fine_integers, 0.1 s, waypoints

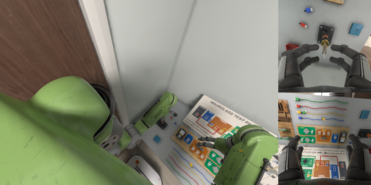R 416 -190 234, 0 0 -100, 0 100 0, 126, tips 18 -74 147, 18 74 147, -18 74 147, -18 -74 147. L 474 143 111, 2 0 -100, -100 -9 -2, 27, tips 19 22 130, 18 -21 131, -18 -21 131, -18 21 131. Base. Camera 90 51 837, 48 43 -77, 66 -75 0
41636,-18981,23450,-2,-31397,11,12610,1842,-7386,14666,1842,7369,14672,-1842,7368,14672,-1842,-7368,14672,47423,14258,11096,-23067,21147,-308,2703,1872,2169,13048,1842,-2134,13107,-1842,-2128,13057,-1842,2115,13075,0,0,0

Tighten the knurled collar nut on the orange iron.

41696,-18919,23438,-1,-31406,12,12610,1842,-7381,14669,1842,7362,14675,-1842,7362,14675,-1842,-7362,14674,47404,14262,10707,-22986,21093,-401,2726,1871,2243,13048,1842,-2189,13099,-1842,-2080,13075,-1842,2052,13055,-23,-42,-1
